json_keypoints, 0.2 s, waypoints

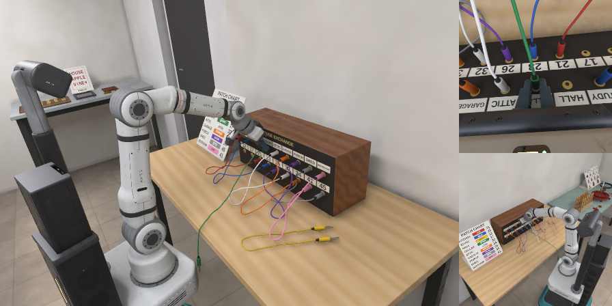R 594 -80 159, 55 -14 -82, 25 97 0, 13. Base. Camera -279 -789 682, 63 65 -43, 68 -72 -11
{"arm": {"points": [528.4, -63.4, 258.0, 590.3, -96.2, 159.2, 598.4, -64.7, 159.3]}, "base": [0.0, 0.0, 0.000]}

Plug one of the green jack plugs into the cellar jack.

{"arm": {"points": [525.2, -62.2, 259.9, 588.9, -88.6, 161.3, 593.9, -69.3, 161.3]}}
